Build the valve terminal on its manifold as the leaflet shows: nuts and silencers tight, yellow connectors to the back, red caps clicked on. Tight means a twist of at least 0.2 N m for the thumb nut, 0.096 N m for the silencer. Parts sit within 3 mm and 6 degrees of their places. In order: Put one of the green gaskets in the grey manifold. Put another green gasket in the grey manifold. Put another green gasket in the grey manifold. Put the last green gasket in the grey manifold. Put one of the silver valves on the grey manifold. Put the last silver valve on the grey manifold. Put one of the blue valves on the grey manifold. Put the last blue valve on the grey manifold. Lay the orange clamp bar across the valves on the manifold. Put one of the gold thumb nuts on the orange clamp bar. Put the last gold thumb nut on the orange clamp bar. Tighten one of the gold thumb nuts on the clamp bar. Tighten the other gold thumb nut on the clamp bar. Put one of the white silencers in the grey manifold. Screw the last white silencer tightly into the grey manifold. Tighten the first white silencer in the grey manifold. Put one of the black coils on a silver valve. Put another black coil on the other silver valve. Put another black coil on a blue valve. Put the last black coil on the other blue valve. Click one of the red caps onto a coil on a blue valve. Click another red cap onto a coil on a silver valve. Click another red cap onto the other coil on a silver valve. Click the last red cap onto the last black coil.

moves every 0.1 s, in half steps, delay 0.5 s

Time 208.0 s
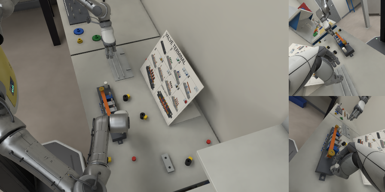C554 R476786414505600495494505600010t516535634i526557635m506563635r489546560e458707310 L455770525500600501469500595036t514475634i526423635m507423635r489457571e376675564

R498506498t496509497
R498506498t496509497
R498504498t496509497
Rt496510497i499498499
Rt496510497
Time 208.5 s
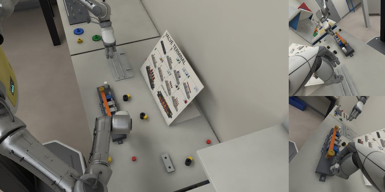C554 R476787414501600496494504600010t516534634i526557635m506563635r489546560e458707310 L455770525500600501469500595036t514475634i526423635m507423635r489457571e376675564

Rt496510497
R500500500500504500500t496511497i499497499 L500496498t500498500m500502500
R500500498502522500500t496512497i499496499m500493497 L499486496500498500500t501495500i500504500m500505500
R500500498502546500500t496514496i499496498 L497476492500494500500m500505500
R499500496504568499500t496515495i499495498m500492496 L496474476500478500500t501496500i500504500m500504500
R499500496504580499500t496516495m500491496 L495480458500464500500t500499500i500499500m500501500
R499500496504576497500t496516495i498494498m499490496 L494490450500456500500t500493499i499503500m500504499r500500499
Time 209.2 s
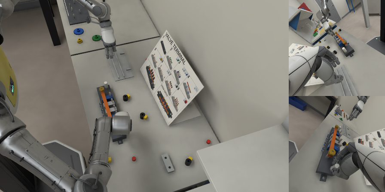C554 R476788414501600496494504600010t516534633i526558635m506563635r489546560e458707310 L455770525500600501469500595036t514475634i526423635m507423635r489457571e376675564

R499500496504564497500t496515495m499489495 L495502452500456500500t500500501i500501500m500501500r500499500
R499502496501556496500t496514496 L494506450500456498500t500499500i500500501
R499502496500548498500t495512496m500490495e470542515 L493508444500456498500t500503500i500501500e479546505
R497500496500538498500t495512497e471542525 L490512439498454498500m500499500e461598508
R497500496500532498500t495510497i499494498m500491496 L493518440500448498500r500501500e458626501
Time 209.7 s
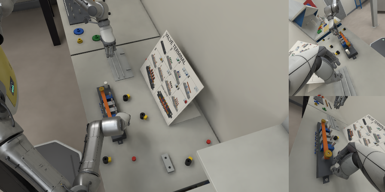C554 R476788414499600498537502593009t516536633i526558635m507564635r489546560e446722307 L455765521500600501455499589026t515470634i526427635m507429635r489457571e374670564

R497500494498524498500t495510497 L494526434501440496500e468642487
Rt495509497i499495498m499491497 L494532426501432496500e485656468
Rt495508497m499491496 L494540424501430496500e500656451
R499500494500500500500t495508497 L495544428501432496500
Rt495508497m499490495 L495546444502448498500
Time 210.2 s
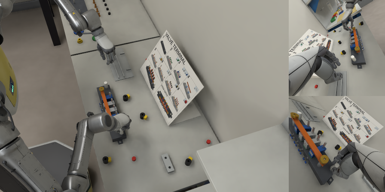C554 R477788414500600501577500564009t516536634i526558636m507564635r489546560e432740312 L454768506498600500421498561024t515469634i525429635m507430635r489456571e368683565

Rt495510497i498494498m499489495 L496544462502468498500
Rt495512496i498493498m499488495 L497536482502484500500
R497500496t496514495i498492497 L497528492
Rt495513496 L498518498
Rt495513496i498493497 L498514498
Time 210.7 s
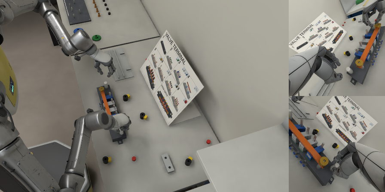C554 R477788414500600500581500558009t516536633i527558635m507565635r489546560e431742313 L453777488500600500400500508024t515470634i525429635m507429635r489457571e367718554

Rt495512496i498494498 L498508498
Rt495512496
Rt495511497
Rt495511497i498494498
Rt495509497i498495498m500490495
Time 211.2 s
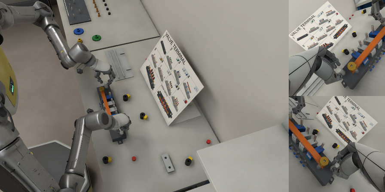C554 R477788414500600500581500558008t516536633i527558635m507564635r489546560e431742313 L453785485500600500400500498024t515470634i525429635m507429635r489457571e367725549

Rt498504499i499498499m500495498 L508498489i500499500
Rt500500499i501500500m499500500 L521498477500500498500t501492498i500503499m500504499r500500499
R499498494t500499500i500501500m499500500 L521498495t500499500i500501500m500502500r500499500
Rm500501500 L509496531t500494499i500501500m500502500e499476516
Rt500499500 L483496549t502482495i499505499m500505498r500499498
R500498500t500498500i499500499m500501499 L458498543t503469490i499511497m499510495r500500497
R512494496t500497500i499501499m500502499 L458498505t502476492i499509497m499508496r500500497
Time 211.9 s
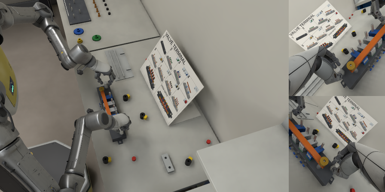C554 R477788414500600500581500558010t516536634i527559636m507565636r489546560e431742313 L454786484500600500400500498024t515469634i525429635m507430635r489457571e369727548

R529488491t500499500 L477498467t497513504i501497501m500494503r500501500
R519488505i500502500m500501500 L491500441i501498501r500501503
R490492530i500501500 L493500426
R458496527t502509498 L511500454i501508499r500500502
R440496507t502513498i500499500 L535502480i500504500m502506499
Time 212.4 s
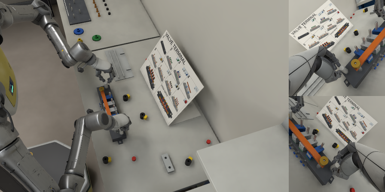C554 R476788413500600500581500558013t516534633i527561636m507567636r489546560e431742313 L452786490500600500400500498003t518455630i525434634m506437632r489456569e364723552

R460498480t501507499i501500500r500499501 L541498526i500501500m501506498e526478508
R497500466t500500501i500503500r500498505 L520498551m500501500
R521502456m500494499e504472463 L484498553
R530504449m499489497 L458500543t501493499
R534502474m499486496 L456500503
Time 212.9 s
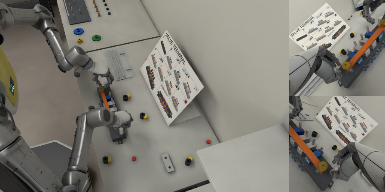C554 R475786416500600500582500558018t516532633i526563635m506569635r489546560e431744316 L452786480500600501400500498021t516467634i526431636m506429636r489457571e369728546

R541504506i496493499m499489497 L477498467t500499500
R520502537i496489498m500499500 L495498442
R490498550i499497499m500503501r500500501 L495500432i501508498
R455496533t501503499i500502500m500504501r500500502 L511498456i499510497e535514478
R437496510t502510498i501504500 L534500487i500503499m501508497e543498487
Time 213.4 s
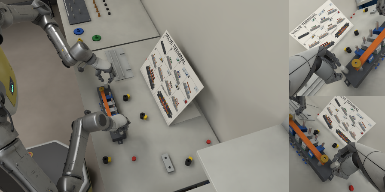C554 R476785410500600501581499559022t516534634i530575637m507570636r489544565e431739309 L450786491500600500400500497021t516468634i526430636m507431636r489457571e362723552

R458498480r500500502 L541498528i500499501m501505498
R499502466t500501500i500502500r500499502 L520500551i500498501m500501500
R525502454 L486498551m500499500
R534504446t500499500m498490497r500500501e506466459 L458498541t501493499
R532502475t500499500m498487496 L458498501
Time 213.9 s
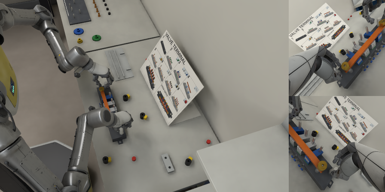C554 R475786416500600500582500558019t515531634i526566635m507568635r489544566e431743316 L452786480500600501400500498020t516467634i526433634m506430636r489457571e369728547

R538502508i497492499 L476498465t500499500
R518500540i498491498m501500500 L493498442
R490498550i499497499m501502501r500500501 L496500434i501508498
R457498535i500501500 L511500456i500510498e537514478
R440496507t502509499m500502501 L534502487i500503499m501508498
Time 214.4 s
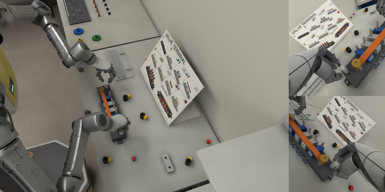C554 R475786410500600501581499559024t516534634i528576637m507572636r489543569e430740309 L452786490500600500400500498020t515468634i526432635m507431635r489457571e364723551

R460498480 L541498526i500500501m500505499
R496500464t500501500r500500501 L522498549m500501500
R523502454m499495498 L486498553i500499500
R532504448m498489497e506468461 L458498543
R534502474m498486496 L456498503
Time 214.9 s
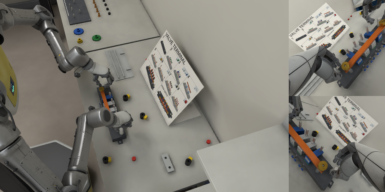C554 R475786417500600500582500558021t515531634i525568635m507568635r489544570e431743316 L452786480500600501400500498020t516467634i526433635m507430635r489457571e369728547

R540502508i497492498 L476498465
R518500540i498491498m500501500 L493500442
R488498551i500498500 L496500434i500509499e534528472
R455498535 L511498456i499510498
R440496507t502509499 L534500487i500503499m501508498
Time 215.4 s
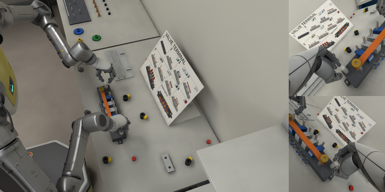C554 R476786409500600500581499558024t516533634i528577637m507569635r489544571e431739309 L451786491500600500400500498021t516468634i526430635m507432635r489457571e362724552

R460498478i500501500 L540498524i500499500m500506498
R498500464t500501500 L520498550m500501500
R525502454t500499500e504470463 L486500553
R534502448m498490498e506464461 L460500543
R534502474m498486497e514478486 L458500501m500499500
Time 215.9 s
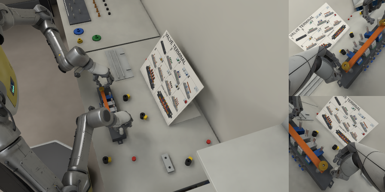C554 R475786417500600500582500558021t515531634i526568635m507568635r489544571e431744316 L452786481500600500400500498020t516467634i525433635m507430636r489457571e369728547

R538502508i497492499 L476496465
R518500540i498492499m500500499 L493498442
R490498550i500498499m501503500r500500501 L496500434i501508499
R457498533i501500500 L511500456i500510498e537514478
R440496507t502509499i501501500 L534502487i500503499m501508498
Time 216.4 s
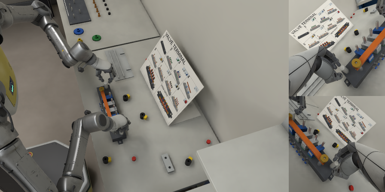C554 R476786409500600500581500558024t516533634i528577637m507570636r489544571e431738309 L451786491500600500400500498020t516468634i525431635m507432635r489457571e362724552

R460498480 L539498526i500499500m500505499
R498500464t500501500 L520498550m500501500
R525500454i500501500m499495499 L486498553
R532502448m498490498 L460500543m500499500
R534502474m498486497 L458500501
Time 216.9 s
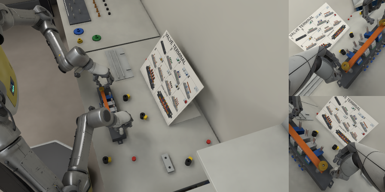C554 R475786417500600500582500558021t515531635i526568635m507568635r489544571e431743315 L452786481500600501400501498020t516467634i526433635m507430636r489457571e369728546

R538502508i497492499m499493498e532494521 L476498465
R520500539i497491499m500501500e533508543 L493498442
R490498550i499498500 L496500434i501509498
R457498533 L511498456i500511498e537514478
R438496508t502510498 L534500487i500503500m501508498e543496489
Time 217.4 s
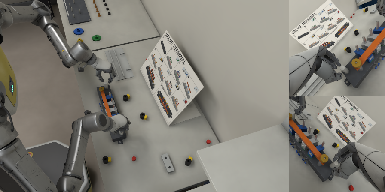C554 R476786409500600500581500558024t516533634i528577637m507569636r489544571e431739309 L451787491500600500400500498020t516468634i526431635m507432635r489457571e362724551

R460498480i501501500 L539498526i500499501m500505499
R498500464t500501500 L522498549i500498500m500501500
R525502454 L486498553i500499500
R534504446m498491497 L460500543
R534502474m498486496 L458500501m500499500
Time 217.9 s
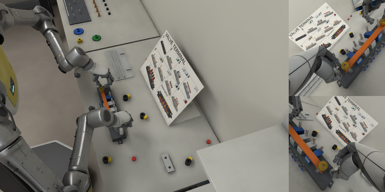C554 R475787416500600500582500558021t515531635i525568636m507568635r489544571e432743315 L452786481501600501400501498019t516467634i526433635m507430636r489457571e369729547

R540502508i497493499 L476496465
R520500539i497492498m500499500 L493498442
R488498551i499498499m500503501e518520548 L496500434i501509498
R455498533 L511500454i499510498
R440496507t502510498 L535500476m501506499e544500485
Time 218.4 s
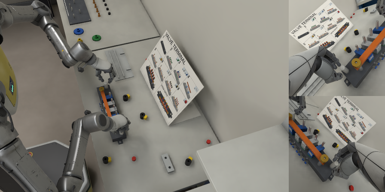C554 R476786409500600500581499559024t516533634i528577637m507570635r489544571e431739309 L451787491500600500400500498020t516468634i526431636m507432635r489457571e362724551

R451498487i501501501 L539498502i499500500m500506498
Rt500501500 L523496505i500498500m500501499
Rt500499500m500496499
Rm500495499 Lm500499501
Rt500499500 L498498500
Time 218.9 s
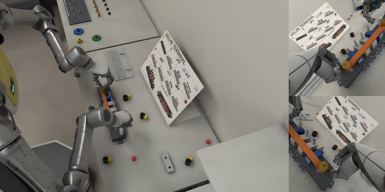C554 R475787417500600500582500558021t515531635i525568635m507568635r489544571e432743315 L452787481500600500400500497020t516467634i526433635m507429636r489457571e368729546

R506500485m499495498 L499498518
R519500469 L497498545
R529500455 L480500556
R538502443m498490497 L459500559
R535504476i499499499m498483495 L460502514
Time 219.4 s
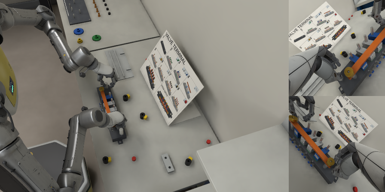C554 R471786416500600500581500558021t516533634i526569636m507571636r489544571e430743314 L456786482500600500400500498021t515468635i525432635m507431635r489457571e370728546

R540502510i496491498m499491497 L477500469
R518500540i497491498m500502501 L493498442i500503500e527524478
R487498549i500498500m500505502e520520548 L495498430
R454498531 L513498455i500511498
R440494507t502510499i501502501 L535500480i500505499m501507498
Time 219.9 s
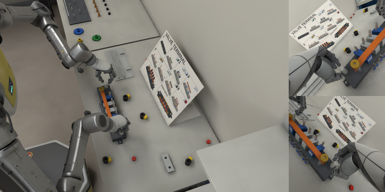C554 R475786410500600501581499559025t516533634i529577637m507571636r489544571e431739309 L452786490500600500400500497021t515468634i525431635m507431636r489457571e363725551

R460498480t501505499i500501500 L538498524i500500499m500505498
R498500464t500501500 L520498550i500498500m500501499
R525502454 L484498553
R532502448m498489497 L460500553
R535502476m499485496 L456500505
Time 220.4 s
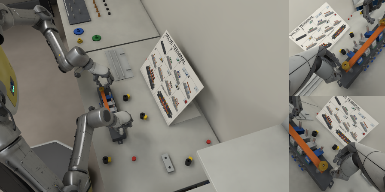C554 R477787417500600500581500558023t515529635i525567635m506568635r489544571e434742316 L451787481501600500400501497021t516467634i526432635m507427637r489457571e367729547

R547502503m500486495 L479498467e503510491
R525502530i497493499m500496499 L497498440i500503500
R491500548m500503501 L497498428i501505500
R455498533i500500499e496522529 L511498442i502509499
R438494508t502510498i500501500m500503501e482516503 L533498481i501504499
